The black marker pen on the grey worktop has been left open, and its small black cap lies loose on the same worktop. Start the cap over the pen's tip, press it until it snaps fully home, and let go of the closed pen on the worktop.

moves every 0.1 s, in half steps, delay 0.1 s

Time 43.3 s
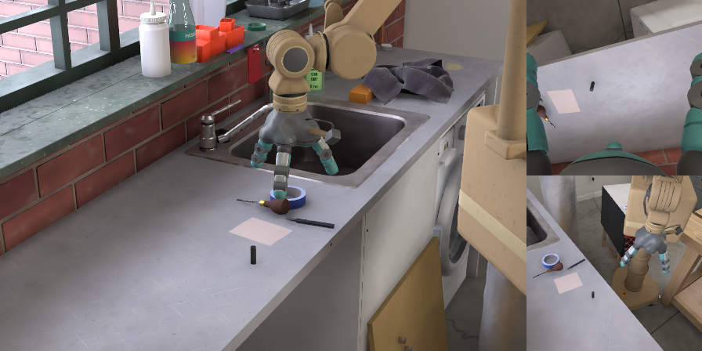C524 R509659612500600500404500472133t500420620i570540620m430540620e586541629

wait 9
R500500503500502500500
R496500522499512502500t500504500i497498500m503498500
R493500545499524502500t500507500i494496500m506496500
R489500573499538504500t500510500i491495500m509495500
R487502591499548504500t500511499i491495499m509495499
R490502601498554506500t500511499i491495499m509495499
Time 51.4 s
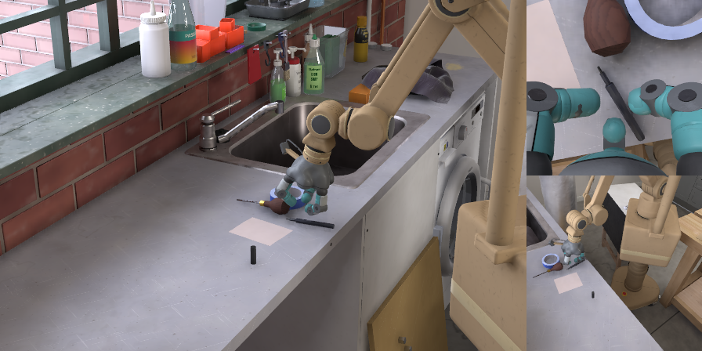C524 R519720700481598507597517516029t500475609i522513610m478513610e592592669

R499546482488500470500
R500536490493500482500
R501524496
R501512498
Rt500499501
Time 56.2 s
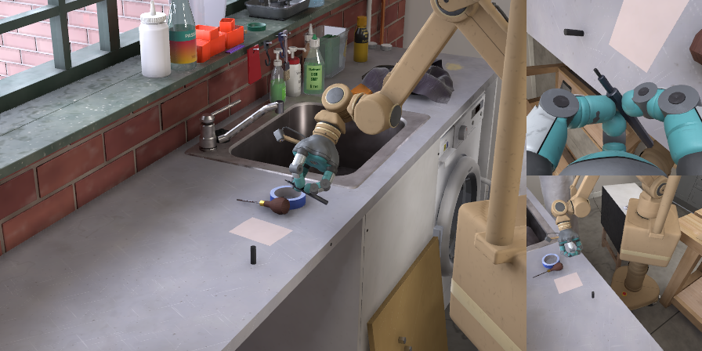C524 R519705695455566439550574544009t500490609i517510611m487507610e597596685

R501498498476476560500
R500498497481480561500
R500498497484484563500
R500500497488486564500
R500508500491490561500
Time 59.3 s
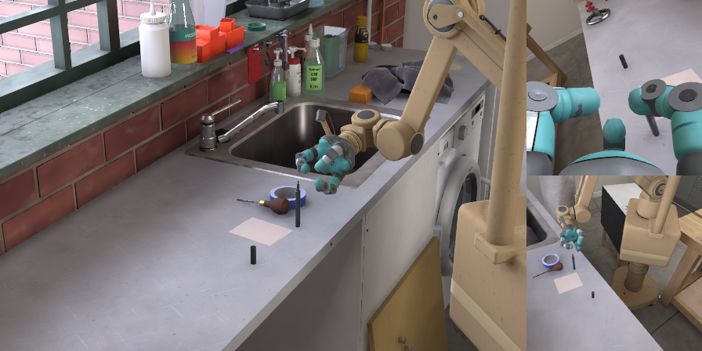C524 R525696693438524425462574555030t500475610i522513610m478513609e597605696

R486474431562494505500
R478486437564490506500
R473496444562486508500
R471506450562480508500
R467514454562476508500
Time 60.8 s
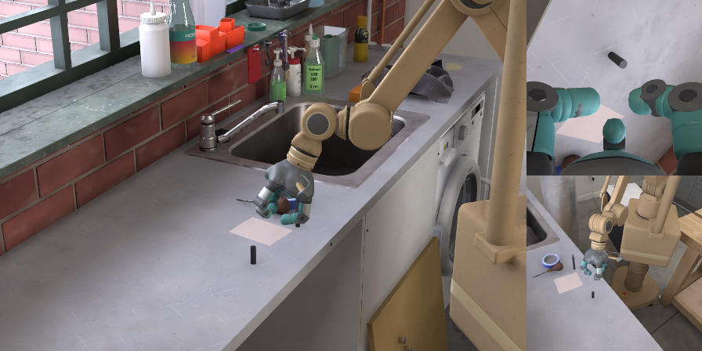C524 R502705656459591490412463530030t500475610i522513610m478513609e594585652

R478522483525478491500
R483516487518484493500
R491508493
hold
hold
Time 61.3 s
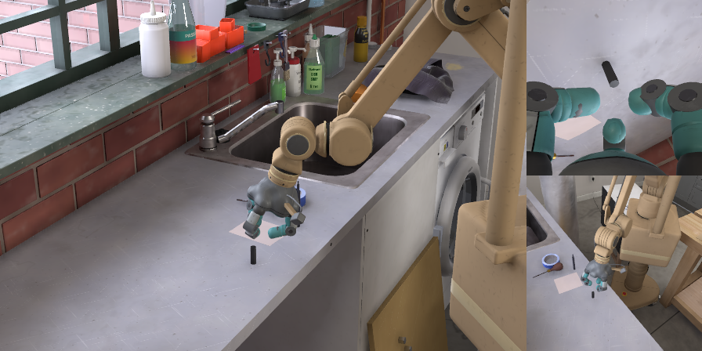C524 R496710652466594502406466505030t500475610i522513610m478513609e588591647

hold
hold
R492512501500500490500
R485526503499500482500
R479542504497500478500
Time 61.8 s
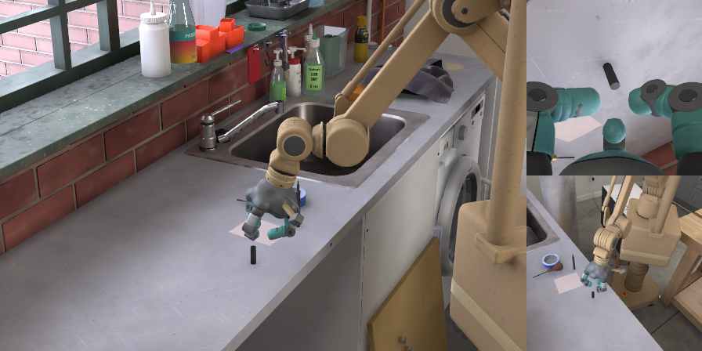C524 R495712652470595502405470505030t500475610i522513610m478513609e587592647

R482550504499500479500
R489546501500500487500
R496536499499500494500
R502520501
R502506501
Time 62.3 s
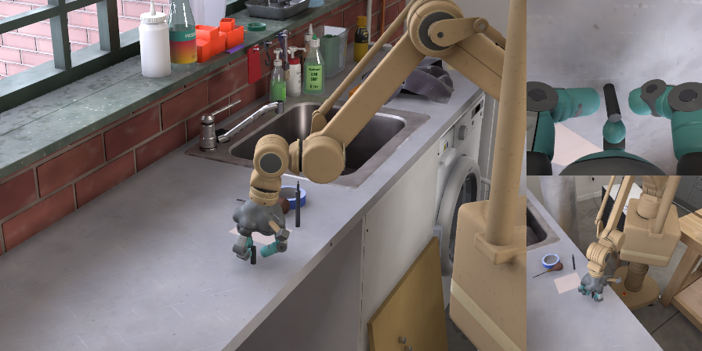C524 R492723653482598501402482506030t500475610i522513610m478513609e578602648

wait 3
Rt500502500i498499500m501499500
Rt500506500i496497500m504498500
hold
Rt500506499i495497502m505497501
Rt500506499i494497502m505497503
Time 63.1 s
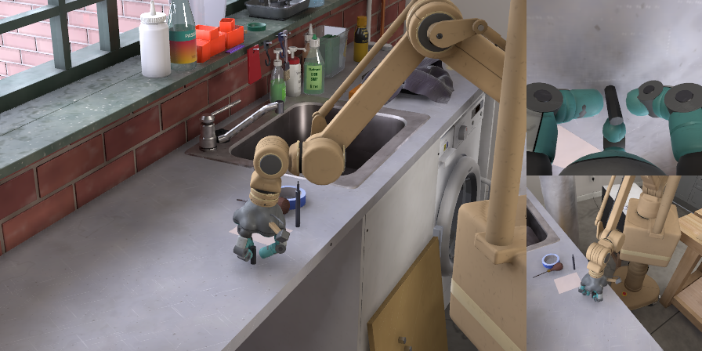C524 R492724653482598501402482506023t500479610i519511610m480511610e577603648

Rt500506499i494497501m506497502
Rt500505500i495497500m505497501
Rt500505500i496498499m505497499
Rt500505500i497498499
Rt500502498i497498497m503498497
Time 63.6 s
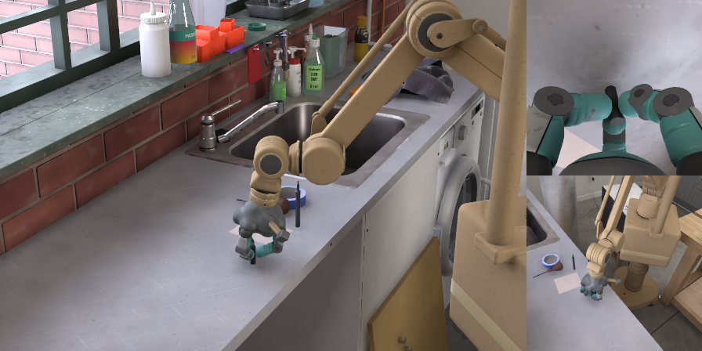C524 R492723653482598501402482506009t500486610i514508612m486508612e577603648

Rt500506493i490494490m510494490
Rt500510487i484491481m516491481
R502496501i484491480m517491480
R503478502502496501500i485491482m516491481
R507456508504492505500t500509491m516491482
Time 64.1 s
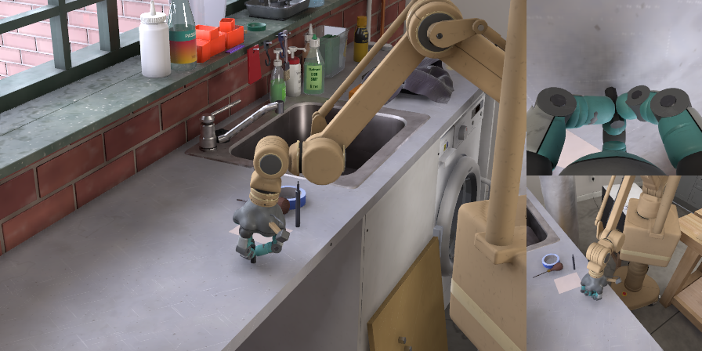C524 R492723653482598501402482506005t500489607i512507610m488507611e577603648

R516434522505490509500i485492483
R525418537507490511500
R534418554507492511500
R544426567506494512500
R550440579504498511500
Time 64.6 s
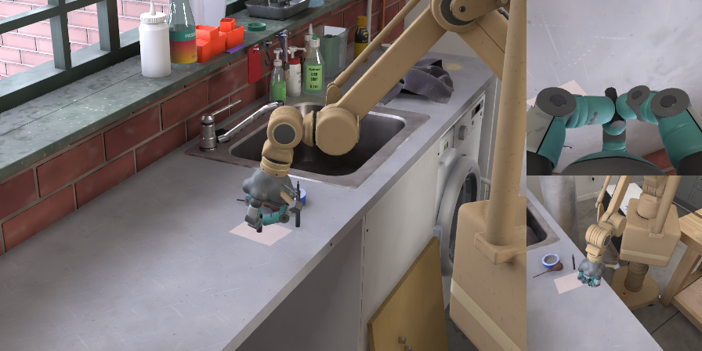C524 R496706660475597504403475497005t500489607i512507610m488507611e589590650

R552450583504502511500
R553456585504504511500
R555462583503506510500
R550474579501508508500
R543490569499508507500
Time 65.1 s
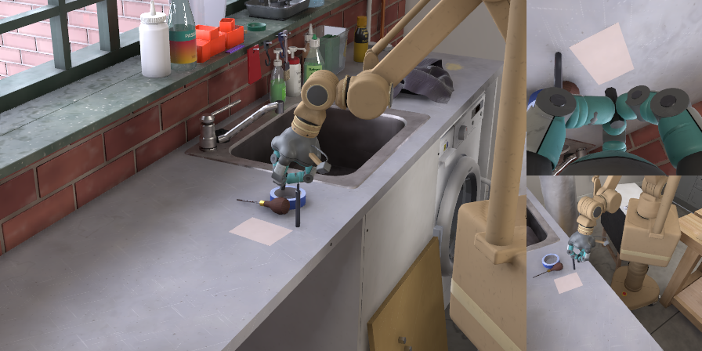C524 R510693682466594507406466497005t500489607i512507610m488507611e605578657

R532504550499508504500
R521510534499508502500
R509508517
hold
R501500498
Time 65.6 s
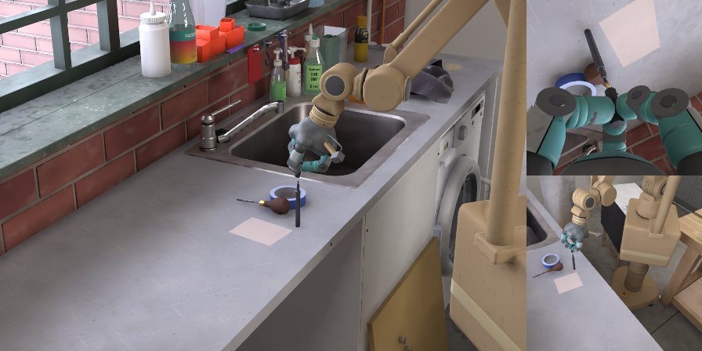C524 R517693694463592508408462503005t500489607i512507610m488507611e609577661

R501500498
hold
R503508500500500503500
R507514498499500504500
R507516498
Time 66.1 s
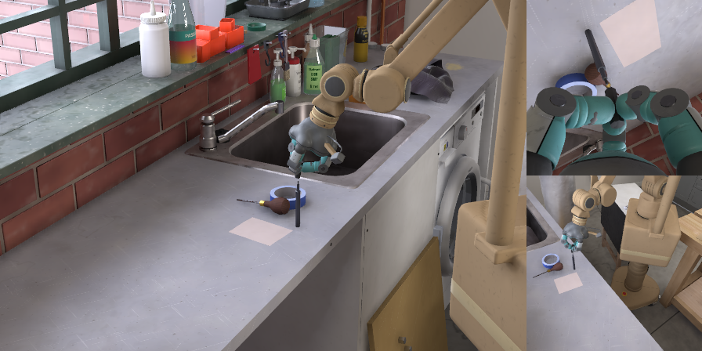C524 R518694694462592509408462503005t500489607i512507610m488507611e609577661

R503514500
R501512498502500501500
R503508500
R503506500500500503500
R503506500
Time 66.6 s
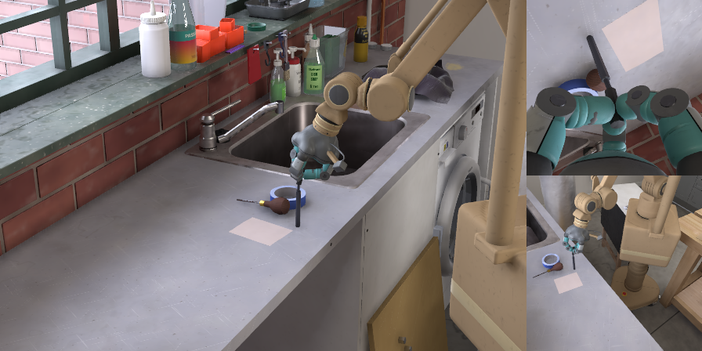C524 R518698694460591509408460503005t500489607i512507610m488507611e607578662

R499504502498500493500
R496502502495500484500
R493502502493500479500t500508492m516491481
R493502502493500479500
R493504502492500481500
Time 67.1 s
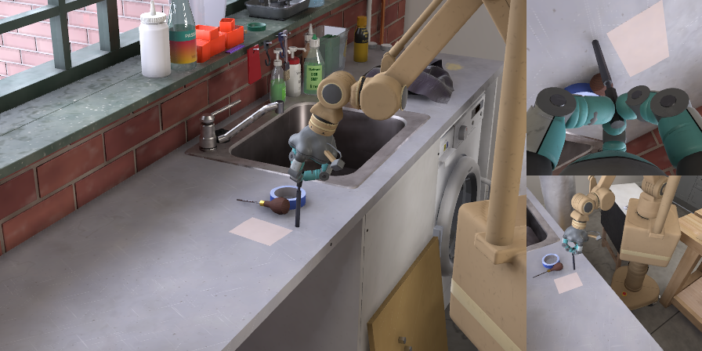C524 R518699694468595506405468504005t500489607i512507610m488507611e605580662

R494504501492500481500
R496502502
R497500500498500496500
hold
hold
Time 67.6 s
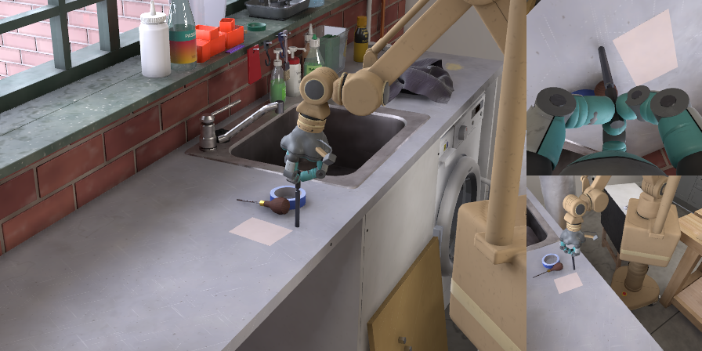C524 R517700694480598501402480506005t500489607i512507610m488507611e601583664

R500504500
R500510500501500498500
R500514500
R500514500
R500512500
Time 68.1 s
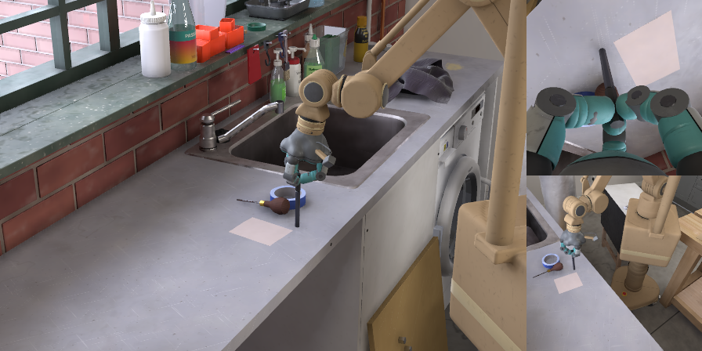C524 R516701694481598501402481506005t500489607i512507610m488507611e600584664

R500514500
R500516500
Rt500509491m515491482
R499516502
R497514500
